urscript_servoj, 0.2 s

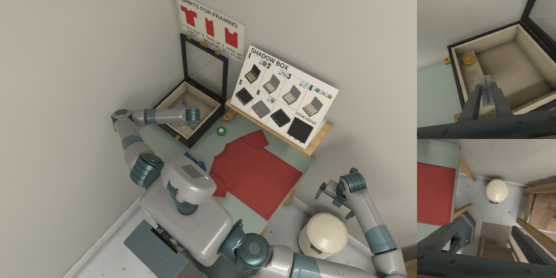R joints 79 69 -77 123 -92 95 -127, 480 -376 278, 0 0 -100, 1 -100 0, 128. L joints 34 63 -53 121 33 -107 120, 490 515 133, 16 55 -82, 96 -27 0, 27. Torso joints 824. Base. Camera -76 -301 1565, 33 37 -87, 63 -77 -9
servoj([1.3817, 1.2005, -1.3398, 2.1502, -1.5994, 1.6553, -2.2136]) # right
rq_move(0) # right
servoj([0.5928, 1.1051, -0.9235, 2.1049, 0.5811, -1.8707, 2.0937]) # left
rq_move(202) # left
set_torso([0.824])
set_base([0.000, 0.000, 0.0000])

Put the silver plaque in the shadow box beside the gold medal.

servoj([0.5511, 1.1550, -0.8676, 2.0327, 0.6394, -1.8615, 2.1768]) # left
rq_move(255) # left
set_base([0.000, 0.000, 0.0002])
